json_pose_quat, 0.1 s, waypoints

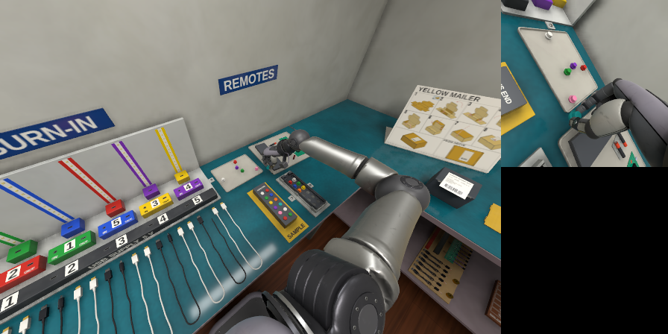R 469 -403 71, 0 0 -100, 96 28 0, 2, tips 12 29 104, 13 50 105, 5 37 58, -8 35 51. Base. Head -36 47. Camera 115 -50 591, 55 -40 -73, -59 -81 0
{"arm": {"position": [0.469, -0.403, 0.071], "rotation": [0.001, 0.599, 0.800, 0.002], "gripper": 0.002, "thumb": [0.012, 0.029, 0.104], "index": [0.013, 0.050, 0.105], "middle": [0.005, 0.037, 0.058], "ring": [-0.008, 0.035, 0.051]}, "base": [0.000, 0.000, 0.000], "head": [-0.630, 0.817]}

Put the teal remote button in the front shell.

{"arm": {"position": [0.387, -0.425, 0.075], "rotation": [-0.003, 0.603, 0.798, -0.002], "gripper": 0.000, "thumb": [0.013, 0.033, 0.103], "index": [0.014, 0.046, 0.104]}, "head": [-0.624, 0.815]}
